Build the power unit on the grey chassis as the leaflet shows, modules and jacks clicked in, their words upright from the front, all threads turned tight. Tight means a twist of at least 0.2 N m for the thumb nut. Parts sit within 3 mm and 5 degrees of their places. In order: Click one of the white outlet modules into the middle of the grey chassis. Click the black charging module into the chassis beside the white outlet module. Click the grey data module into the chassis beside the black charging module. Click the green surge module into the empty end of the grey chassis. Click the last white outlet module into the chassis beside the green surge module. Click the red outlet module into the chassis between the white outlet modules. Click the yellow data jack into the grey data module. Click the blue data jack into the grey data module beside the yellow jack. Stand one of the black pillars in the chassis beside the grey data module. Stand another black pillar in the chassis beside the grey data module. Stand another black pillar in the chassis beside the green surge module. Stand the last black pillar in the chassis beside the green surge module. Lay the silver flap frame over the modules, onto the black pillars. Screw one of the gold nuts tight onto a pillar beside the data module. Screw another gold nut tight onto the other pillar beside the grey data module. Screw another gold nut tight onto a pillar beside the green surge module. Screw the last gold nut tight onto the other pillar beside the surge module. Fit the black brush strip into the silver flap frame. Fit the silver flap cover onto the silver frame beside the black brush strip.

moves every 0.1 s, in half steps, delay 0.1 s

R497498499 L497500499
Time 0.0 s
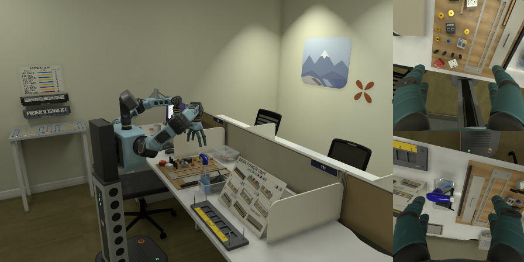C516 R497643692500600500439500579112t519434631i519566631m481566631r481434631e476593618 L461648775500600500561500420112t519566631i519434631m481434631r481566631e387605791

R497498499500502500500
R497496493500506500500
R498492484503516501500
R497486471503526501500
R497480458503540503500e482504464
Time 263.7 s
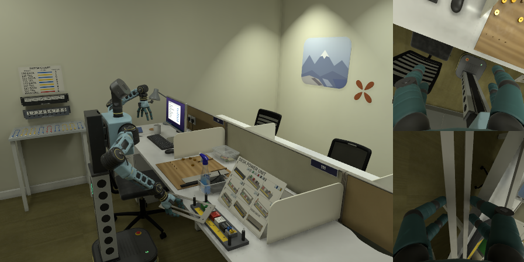C516 R469730634554580527553443563036t519474630i519525630m481525630r481474630e394631594 L394631813500600501572500430112t519566631i519434631m481434631r481566631e329611832

Rt500511497i500483495m500482495r500518495
Rt500522492i500466485m500466485r500534485
Rt500529488i500458477m500458477r500542477
hold
Rt500527489
Rr500540478
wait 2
R500496500
R501492502
R503488503
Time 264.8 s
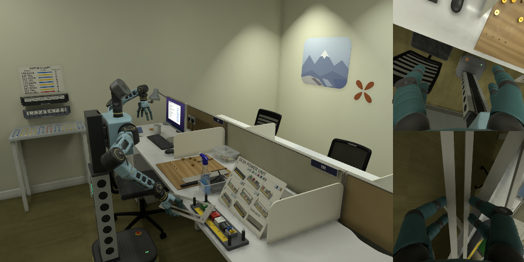C516 R469730634554580527553443563033t519475630i519524631m481524631r481475630e394631593 L394631813500600501572500430112t519566631i519434631m481434631r481566631e329611832

R504482505
R503478503
R505472502
R503476501
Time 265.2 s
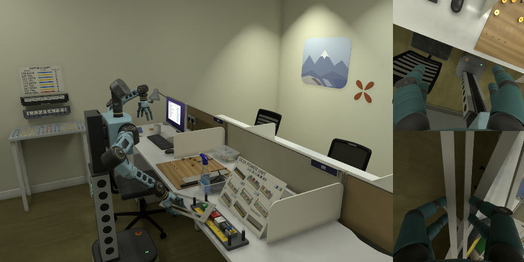C516 R470728634554580527553443563033t519475630i519524631m481524631r481475630e394629593 L394631813500600501572501430112t519566631i519434631m481434631r481566631e329611832

hold
hold
hold
R498496501501500497500
hold
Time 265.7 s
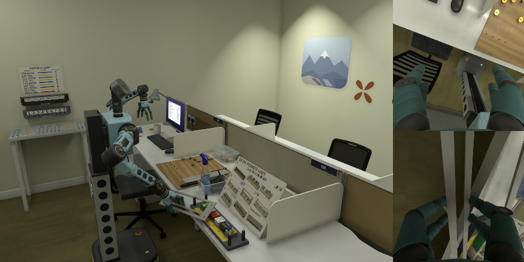C516 R470726634554580527553443563033t519475630i519524631m481524631r481475630e395627593 L394631813500600501572501430112t519566631i519434631m481434631r481566631e329611832

hold
R501484502500500500500
R503470501499502503500
R507448502495506510500
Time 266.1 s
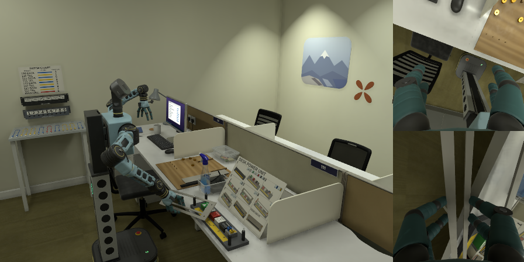C516 R470725634554580527553443562033t519475630i519524631m481524631r481475630e394627593 L394631813500600501572501430112t519566631i519434631m481434631r481566631e329611832

R511430502492512518500
R515416505489516526500
R517406506486520531500e540414510
R519402504487520533500e531430514
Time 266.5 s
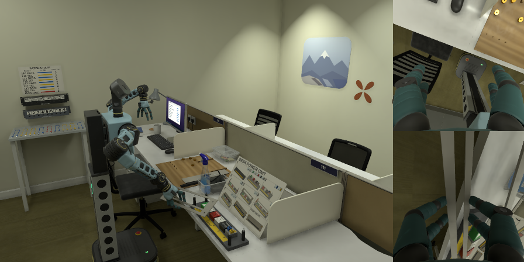C516 R472716634549585522561449561033t519475630i519524631m481524631r481475630e399616593 L394631813500600501572501430112t519566631i519434631m481434631r481566631e329611832

R523400500488520535500e522452513
R534406487488520537500e524476508
R544418476488520537500
R558438462490520536500
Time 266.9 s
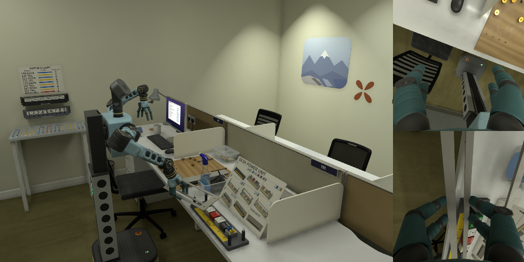C516 R475702633534594510575467557033t519475630i519524631m481524631r481475630e403607595 L394631813500600501572501430112t519566631i519434631m481434631r481566631e330611832

R568458450492520535500
R576474441493520537500
R579486437494520534500
R578492431496516527500
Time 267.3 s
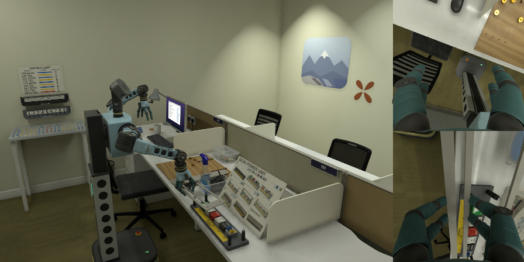C516 R484695626515599503586486549033t519475630i519524631m481524631r481475630e413610595 L395631813500600501572500430112t519566631i519434631m481434631r481566631e329611832

R580496424496512517500
R578498414497506508500
R575500406
R569502407
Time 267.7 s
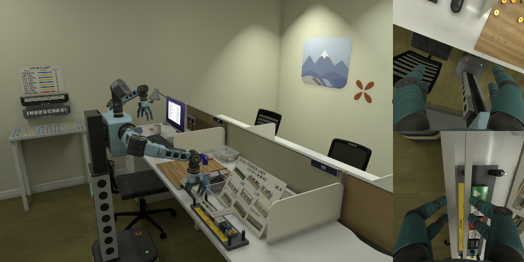C516 R497694615501600501590499543033t519475630i519524631m481524631r481475630e425616597 L395631813500600501572500430112t519566631i519434631m481434631r481566631e329611832

R561506410
R552510420
R542516430
R528518446
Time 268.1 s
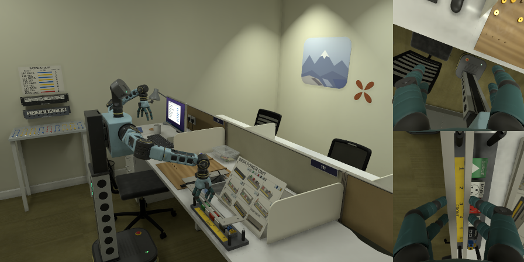C516 R507696601500600501590499543033t519475630i519524631m481524631r481475630e432621600 L395631813500600501572500430112t519566631i519434631m481434631r481566631e329611832

R517518461
R508510476
hold
hold
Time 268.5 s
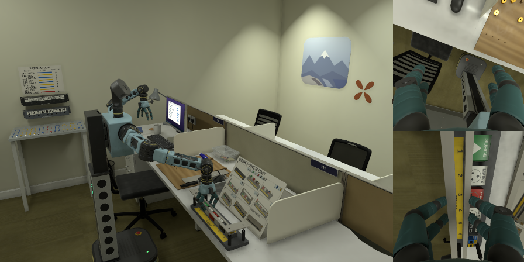C516 R511699594501600501590499543033t519475630i519524631m481524631r481475630e437625603 L395631813500600501572501430112t519566631i519434631m481434631r481566631e329611832

hold
R498496501
hold
R498498501
R499502498500500496500
R499506498501500491500
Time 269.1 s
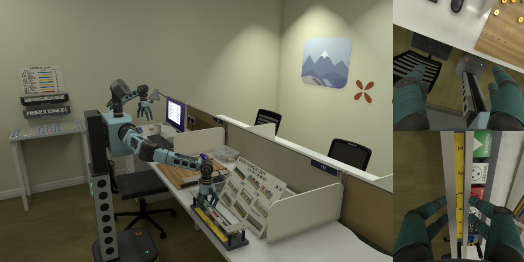C516 R511699593501600500590499543033t519475630i519524631m481524631r481475630e437625603 L395631813500600501572501430112t519566631i519434631m481434631r481566631e329611832

R499510496502500489500
R499510496
R497510497502500493500
R497508499
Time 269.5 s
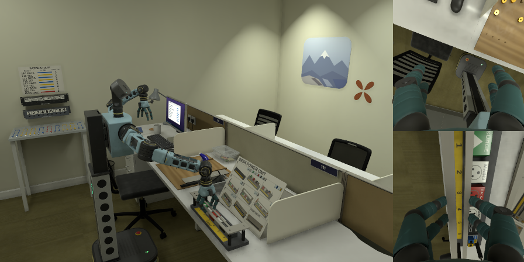C516 R512701593505600501590495543033t519475630i519524631m481524631r481475630e436624602 L395631813500600501572501430112t519566631i519434631m481434631r481566631e329611832

R498508501t500526490m500459476
R498508501
R496510501
R498510501
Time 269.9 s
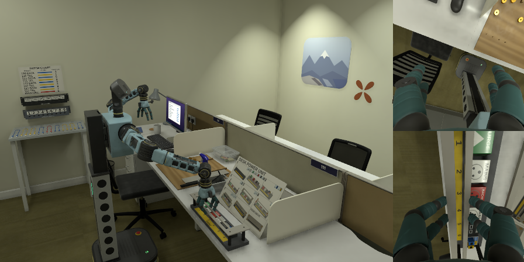C516 R512703592506600501590494543033t519475630i519524631m481524631r481475630e436625602 L395631813500600501572501430112t519566631i519434631m481434631r481566631e329611832

R499510503
R501508502
hold
R497500499
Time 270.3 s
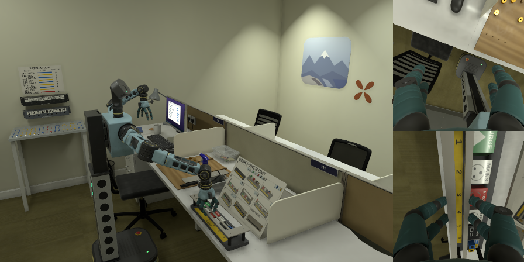C516 R512705593506600501590494543033t519475630i519524630m481524631r481475630e436625602 L395631813500600501572501430112t519566631i519434631m481434631r481566631e329611832

R496500500
R494500500
hold
R496502501
hold
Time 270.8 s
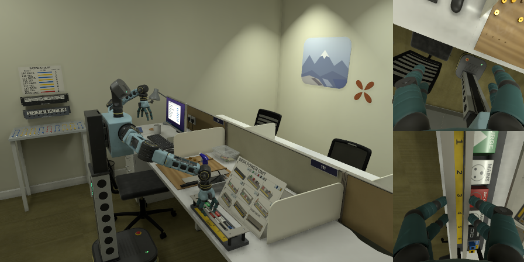C516 R511706593506600501590494543033t519475630i519524630m481524631r481475630e436625602 L395631813500600501572501430112t519566631i519434631m481434631r481566631e329611832

R500500500
hold
R498500501
hold
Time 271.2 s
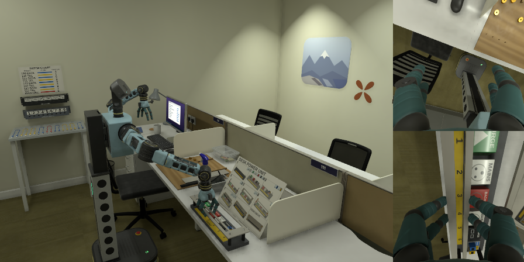C516 R512707593506600501590494543033t519475630i519524630m481524631r481475630e437626603 L395631813500600501572501430112t519566631i519434631m481434631r481566631e329611832

hold
R498500501t500520494i500467485m500467485r500532486
Rt500507499i500488497m500488497r500512497
Rt500499500i500501500m500501500r500499500
Rt500497500i500503500m500503500r500497500
R498500501t500495500i500505500m500505500r500495500
hold
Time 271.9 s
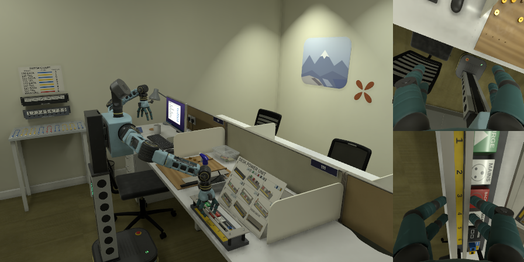C516 R512707593507600501590493543038t519472630i519527631m481527631r481472631e437626603 L394631813500600501572500430112t519566631i519434631m481434631r481566631e329611832

Rt500498500i500503500m500503500
Rt500499500i500503500m500503500r500498500
Rt500499500r500498500
hold
Rt500498500
hold
R498496501
R498488501
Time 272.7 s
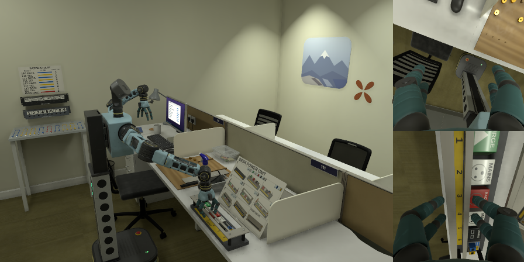C516 R512707593507600501590493543047t519468630i519531631m481532631r481468631e437626603 L395631813500600501572501430112t519566631i519434631m481434631r481566631e329611832

R498478501t500500501
R498470501
R497466499
R497472499
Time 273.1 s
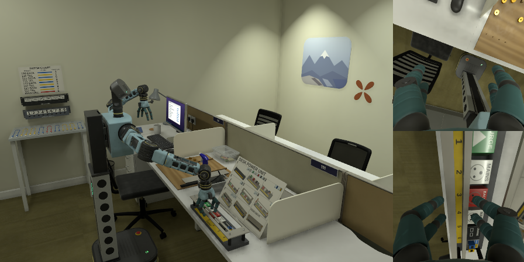C516 R512705593507600501590493543048t519468631i519532631m481532631r481468631e436625602 L395631813500600501572501430112t519566631i519434631m481434631r481566631e329611832

hold
hold
hold
hold
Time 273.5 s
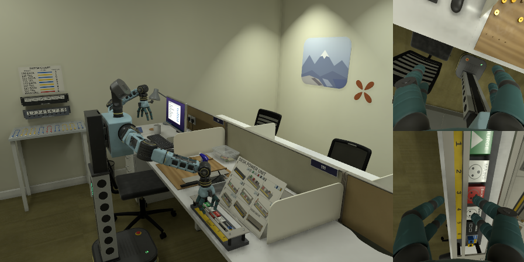C516 R512702592507600501590493543048t519468631i519532631m481532631r481468631e435624602 L395631813500600501572501430112t519566631i519434631m481434631r481566631e329611832

R494484511500496500500t500505499i500496500m500495500r500505500
R486472525500488500500t500505499
R472466554500474500500t500505500i500496500
R455470582500460500500t500501500i500499500m500499500r500501500
R439480614500446500500t500507499i500489498m500489498r500511498
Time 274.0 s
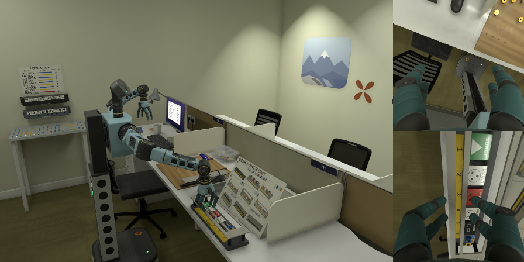C516 R510699596507600501588493548040t519472631i519528631m481528631r481472631e433622600 L395631813500600501572501430112t519566631i519434631m481434631r481566631e329611832

R428488635501436502500t500502500i500497500m500498500r500502500e457472482
R420494649501430502500t500510498i500484496m500484496r500515496e467484487
R418498654503426501500t500499501i500502501m500503501r500497501
R419500656503426501500t500498501
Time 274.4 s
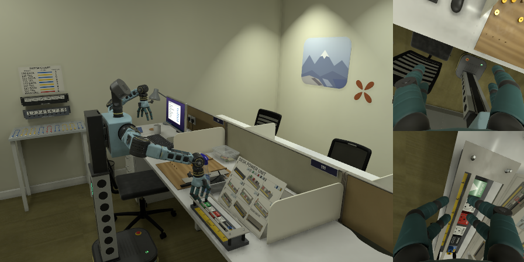C516 R501696614506600502569494572028t519477630i519522630m481521630r481478630e426617598 L394631813500600501572501430112t519566631i519434631m481434631r481566631e329611832

R420500658503424501500r500493502
R420500660501424502500m500504501
R423498661501424502500
R425500662501424502500
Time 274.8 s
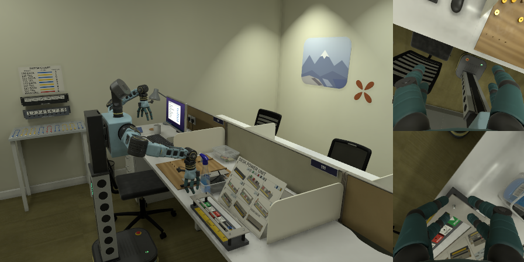C516 R489696638505600505536494593033t519475631i519524631m481525631r481476631e425617597 L394631813500600501572501430112t519566631i519434631m481434631r481566631e330611832

R426500664503426501500
R428500663503426501500
R433498663503426501500
R440498665501426502500
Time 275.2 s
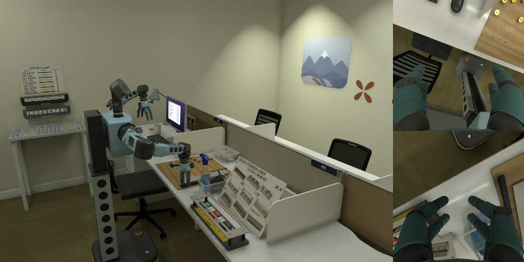C516 R478696664502600506497494600033t519475631i519525631m481525631r481475631e433622601 L394631813500600501572501430112t519566631i519434631m481434631r481566631e329611832

R454498668501426502500e605578594
R474498671503426501500
R496498671502426499500
R520498662502428499500
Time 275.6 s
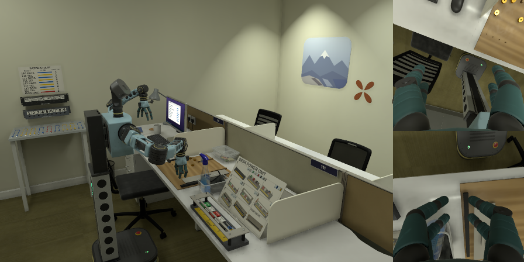C516 R471696690499600506459494591033t519475631i519525631m481525631r481475631e449634614 L394631813500600501572501430112t519566631i519434631m481434631r481566631e329611832

R538498648502432499500
R547498626502442499500
R549498603502454499500
R543500578501470497500
